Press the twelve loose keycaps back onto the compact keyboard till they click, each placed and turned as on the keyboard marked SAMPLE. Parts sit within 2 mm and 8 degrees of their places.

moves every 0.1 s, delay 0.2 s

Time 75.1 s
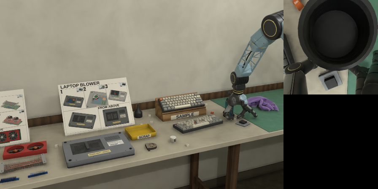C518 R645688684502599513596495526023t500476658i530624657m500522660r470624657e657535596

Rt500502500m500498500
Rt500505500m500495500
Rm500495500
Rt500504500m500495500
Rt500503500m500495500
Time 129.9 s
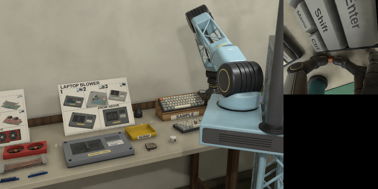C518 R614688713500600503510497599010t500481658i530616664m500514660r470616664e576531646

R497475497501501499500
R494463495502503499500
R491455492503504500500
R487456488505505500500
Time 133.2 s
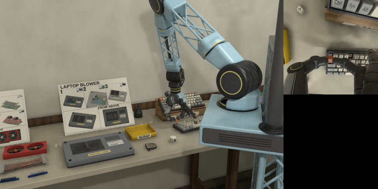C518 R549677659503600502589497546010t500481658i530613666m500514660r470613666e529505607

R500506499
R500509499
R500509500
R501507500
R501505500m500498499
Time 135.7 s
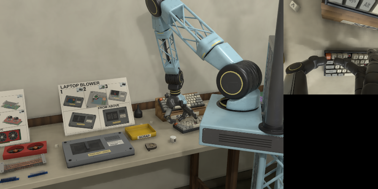C518 R552679659509600505589490545018t500478658i530615665m500519661r470614666e526507606

R503502502i500505496r500505496
R500505500
R499508499r500502499
R499509499
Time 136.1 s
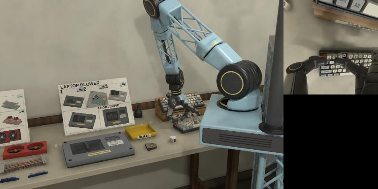C518 R554680661512599506588487545017t500478658i530624658m500519661r470624657e523509605

R500508499t500499501
R501506500t500498502
Rt500497503r500501499
Rt500496504
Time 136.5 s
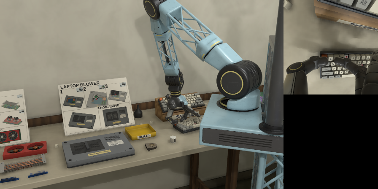C518 R554681660511599506588487545015t500481655i530624657m500519661r470624658e523510607

Rt500496505
R501501500t500495505r500502498
R500497500t500495506
R492494497502498499500t500495505
R481491493504495500500t500494504m500501500
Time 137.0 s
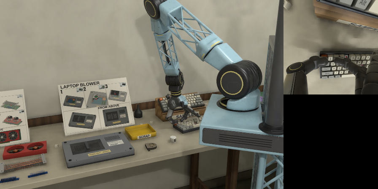C518 R554681660511599506588487545016t500480656i530624657m500519661r470623659e524510607

R466490489506492502500t500495501m500503500
R456490485508489503500t500499498
R450491484509487504500t500501497
R448492483508487505500
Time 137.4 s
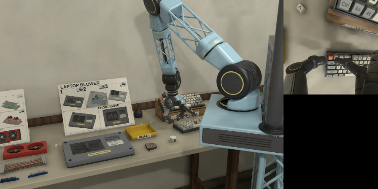C518 R546678658510599512585486551022t500475661i530624657m500520661r470623659e524505602

R448492484507487505500i500500499
R448492484507487505500m500500499
R446492484506487505500i500501499
R447493485504486505500i500505496
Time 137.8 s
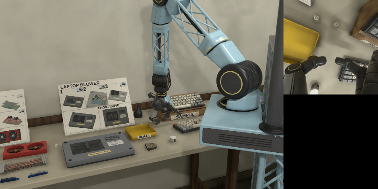C518 R524674651500597524575484564023t500476658i530624658m500522661r470623659e532496600

R446494484503486504500i500505496
R446495485503487503500i500503497
R445495485502487502500
R446496484501486501500
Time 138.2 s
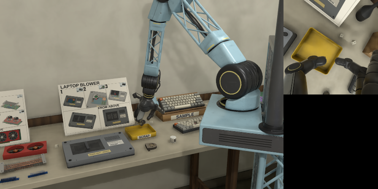C518 R499671642488594530560483578023t500476658i530625657m500522660r470623659e531494597

R446497484501486501500i500503497
R446499484501487500500
R446500485500487499500
R445500484500487499500
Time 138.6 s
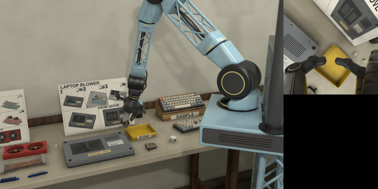C518 R479669636481594529546482587023t500476658i530622659m500522660r470623659e522496589

R446500485501487500500i500503497
R446501485501487499500
R445501485500487498500e470519465
R444501483500486497500e471522467
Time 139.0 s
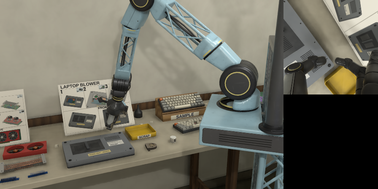C518 R456670629477594526528481594023t500476658i530623659m500522660r470623659e507501572

R446501485499487496500e471526466
R445502485499487495500e472530468
R444503485498487494500e474533473
R445503485498487493500e476536479
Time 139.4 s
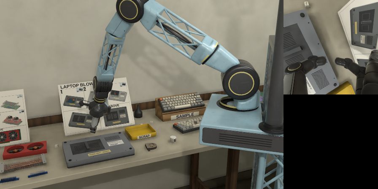C518 R433671622477595520508481598023t500476658i530622659m500522660r470623659e494511556

R446503485497487493500e478539486
R446504485497487492500
R449505486497488492500
R453507487497488493500
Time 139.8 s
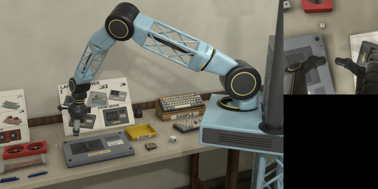C518 R410672615485598513487485598023t500476658i530622659m500522660r470623659e484527547

R461508490497490494500
R468511491497492495500
R478513494498495497500
R488512497499497499500
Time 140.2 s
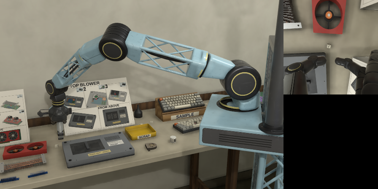C518 R391675609495600507469492595023t500476658i530622659m500522660r470623659e477546548

R496507499
hold
hold
R500500500500500500500
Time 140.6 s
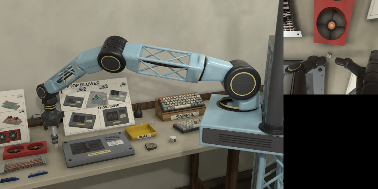C518 R384679607498600505464495593023t500476658i530622659m500522660r470623659e474557551

hold
hold
hold
R501502500
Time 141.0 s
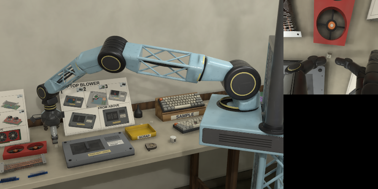C518 R384680607498600505464495593023t500476658i530622659m500522660r470623659e474557551

R501505500500501500500
R502510500500502500500
R503514500500503500500
R503516499
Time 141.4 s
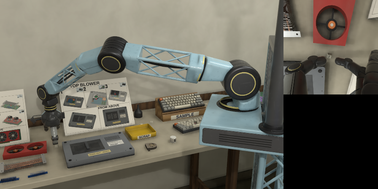C518 R385681607498600505465495593023t500476658i530622659m500522660r470623659e474557551

R501514499
R501510500500501500500
R501507500
R500503500
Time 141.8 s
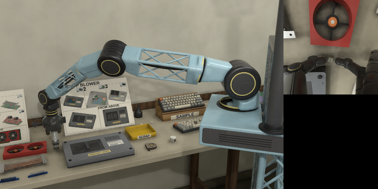C518 R386687607498600505467495594023t500476658i530622659m500522660r470623659e474561551

hold
hold
Rt500502500i500503498m500499500r500502498
Rt500505500m500495500
hold
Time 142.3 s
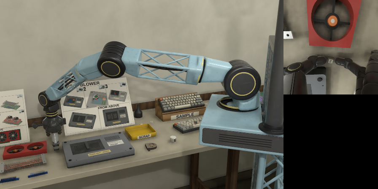C518 R386689607499600505468495594023t500476658i530622659m500522660r470623659e474562552

Rt500504500m500495500
Rt500504500m500495500
Rm500495500
Rt500503499m500495500
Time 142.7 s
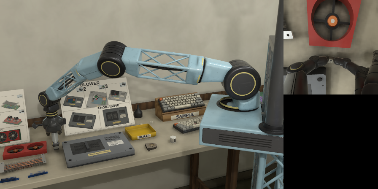C518 R386688607499600505468495594014t500480658i530624657m500518660r470622659e474562552

Rt500500499i500499501m500499499r500502498
Ri500495504m500498498r500499500
Ri500494505r500498501
Rt500502499i500493506m500497499r500499501
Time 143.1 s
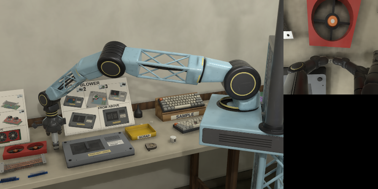C518 R386688607499600505468495594010t500481659i530624657m500515661r470622660e474562552

Ri500494504r500501499
Ri500495504m500498500r500502498
Ri500496503
R500496500r500498501
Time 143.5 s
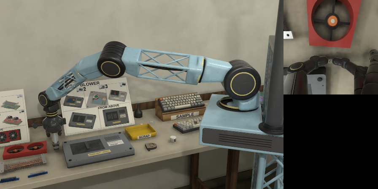C518 R386688607499600505468495594010t500481658i530617663m500514660r470618663e474562552

R501492500r500496503
R504483501500499501500
R509476503501498502500
R518472506501496503500
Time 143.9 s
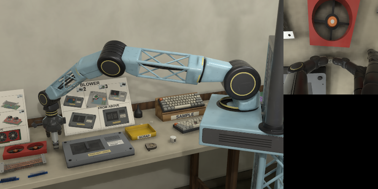C518 R386687607498600505468495594010t500481658i530614666m500515660r470616664e474561551

R529475508502493504500
R539480511503491505500e515448496
R545485511504490505500
R551488513504489505500
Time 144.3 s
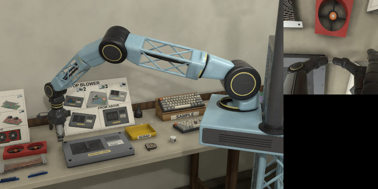C518 R393677609493600506462491592010t500481658i530613666m500515660r470614666e478544550

R555491515505488505500
R557494516506487505500
R556497514506487504500
R553499514505488502500
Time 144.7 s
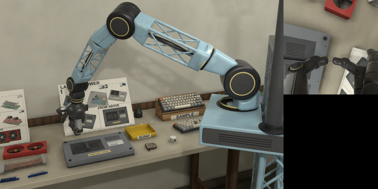C518 R413671615483598511448482584010t500481658i530613666m500515660r470614666e488521554

R549501513505490501500
R546502512505490501500
R547501512505490500500
R549500514505490499500
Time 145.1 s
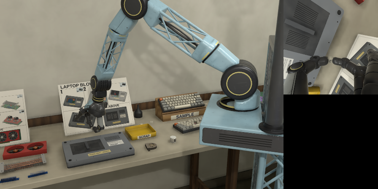C518 R435670621475596516436471571010t500481658i530613666m500515660r470614666e502507570

R552501514505489498500
R554501514505488498500
R556501515505488497500
R556501515505488496500e537491530
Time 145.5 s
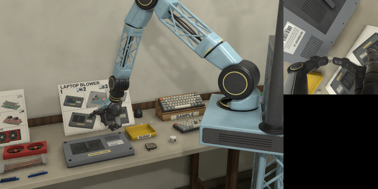C518 R455670627472594520425466557010t500481658i530613666m500515660r470614666e515500586

R555501514504488495500e535493527
R556500516504488494500m500497498r500499500
R555500515504488494500
R555501514505488494500
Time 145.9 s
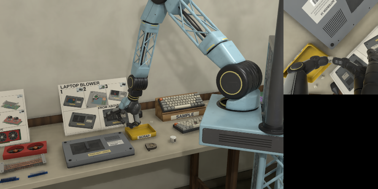C518 R479671634473594522415466539010t500481658i530613666m500515660r470614666e531496599

R556501515504488494500
R555501515504488494500
R555501515503488493500
R555501515502488492500
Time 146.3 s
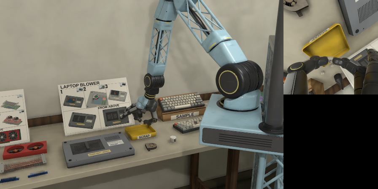C518 R502671641476594524407471520010t500481658i530613666m500515660r470613666e543493606

R555500515501489491500
R555500515500489491500
R554500515498488492500
R555501516497488492500
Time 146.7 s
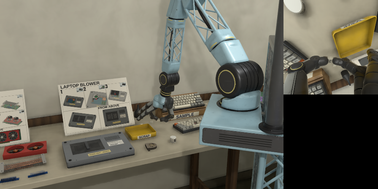C518 R526671648481595524402480502010t500481658i530613666m500515660r470613666e555492611

R556502517496488492500
R554502515495488492500
R551504514494488493500
R549507515494489494500e544508515
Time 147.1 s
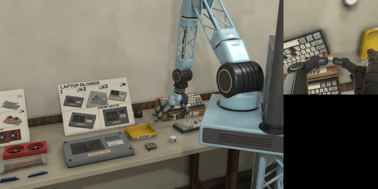C518 R549672655488598518402491484010t500481658i530613666m500515660r470613666e570491617

R548509514493489495500e543511515
R547509513493489496500e545513514
R542507512493491498500e542512512
R533506509494493499500e536511509
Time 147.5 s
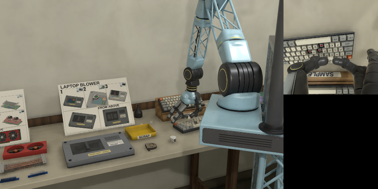C518 R570674662495600508406498467010t500481658i530613666m500515660r470613666e589495624

R521504506496495499500e524508505
R513503503498497499500e513505503
R506501502e505502501
R502500501e501500500
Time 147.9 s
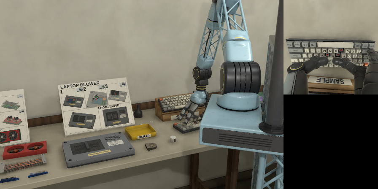C518 R585677666497600499410496456010t500481658i530613666m500515660r470613666e604499628

R500500500500500500500e499500500
hold
hold
hold
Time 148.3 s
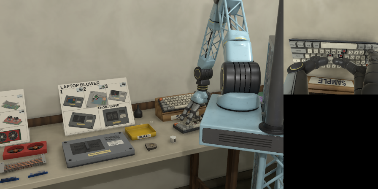C518 R586677666497600498411497455010t500481658i530613666m500515660r470613666e606500629

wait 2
R500502500
R500505499
R500507499
R500507499
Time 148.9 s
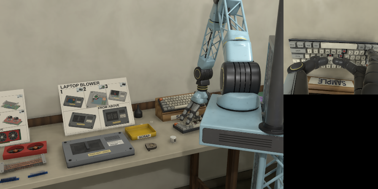C518 R586678666497600498411497455010t500481658i530613666m500515660r470613666e606500629

R500506499
R500505499t500501500
Rm500499500
Rt500499500m500501500
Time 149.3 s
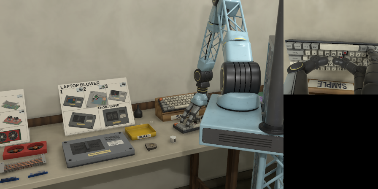C518 R586680666497600498411496455010t500481658i530614666m500515660r470613666e605502630

hold
Rt500498500m500501500
Rm500501500
Rt500496501m500503500
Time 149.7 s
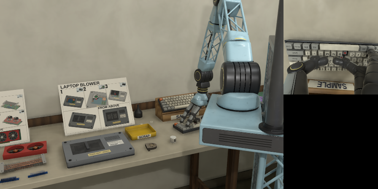C518 R586680666496600498411496455011t500481658i530614665m500516660r470613665e606502631

Rt500495501
hold
Rt500496501
Rt500496501r500499501
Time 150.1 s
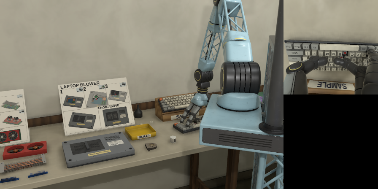C518 R586680666496600498411496455016t500479657i530614665m500518660r470613665e606503631

Ri500499501
hold
Rt500498502
hold
Rt500499502
R498499500500499501500
R496496499499499503500
R493495497498500504500t500500501
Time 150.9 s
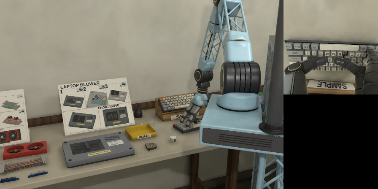C518 R586680666496600498411496455019t500476658i530614666m500519660r470613666e606502631

R488495495497500505500t500502500i500503497r500503497
R489497495498500505500t500503499i500507494r500508494
R494500496499500504500i500509493r500510493
R497503498499500502500i500508494r500509494
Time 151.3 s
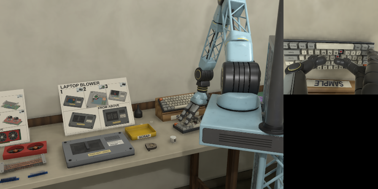C518 R583678665491599495411490455020t500476659i530613666m500519660r470613666e613503630

R499506500i500505496m500501500
R501508501i500503498r500502498
R501509500
R500508500
